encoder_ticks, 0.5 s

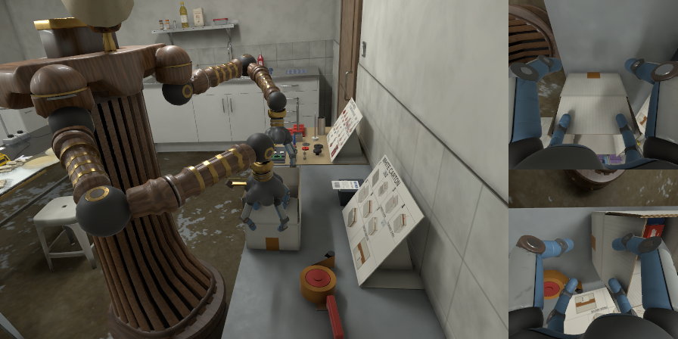R joints 33 78 -88 104 89 -84 4, 625 -5 941, -9 24 -97, 42 89 18, 104, tips 0 -62 179, 61 -1 179, -1 62 179, -62 0 179. L joints 85 96 -103 132 91 -62 -68, 492 346 937, 9 -24 -97, 42 89 -18, 154, tips 0 87 178, 87 0 179, 1 -86 179, -86 1 179. Torso joints 302. Base. Camera 1067 -782 1544, -47 77 -43, 87 49 -7
2429,2937,1049,3234,3057,1097,2096,104,0,-62,179,61,-1,179,-1,62,179,-62,0,179,3011,3135,871,3555,3082,1338,1270,154,0,87,178,87,0,179,1,-86,179,-86,1,179,302,0,0,2048

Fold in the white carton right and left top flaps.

2384,2924,1039,3233,3034,1112,2139,106,0,-63,179,64,2,178,1,64,179,-63,0,179,2934,3115,847,3549,3031,1352,1352,156,0,87,178,87,0,179,-1,-89,179,-89,-2,179,301,0,0,2048
